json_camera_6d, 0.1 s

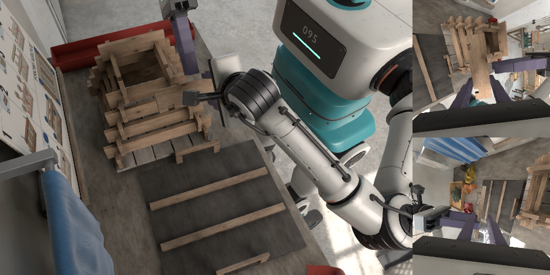R -35 -152 735, 22 94 24, -24 -18 95, 34. L 11 -110 741, -23 -18 96, -23 -94 -23, 49. Base. Camera 1709, 1 -54 -84
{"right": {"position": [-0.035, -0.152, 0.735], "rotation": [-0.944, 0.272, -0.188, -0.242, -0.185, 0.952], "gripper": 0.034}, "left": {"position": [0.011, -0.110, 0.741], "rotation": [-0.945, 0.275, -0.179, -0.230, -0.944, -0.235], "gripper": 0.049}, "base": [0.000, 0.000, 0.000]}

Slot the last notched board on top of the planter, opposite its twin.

{"right": {"position": [-0.031, -0.134, 0.738], "rotation": [-0.944, 0.276, -0.181, -0.236, -0.184, 0.954], "gripper": 0.034}, "left": {"position": [0.011, -0.110, 0.741], "rotation": [-0.945, 0.275, -0.180, -0.230, -0.944, -0.235], "gripper": 0.039}, "base": [0.000, 0.000, 0.000]}
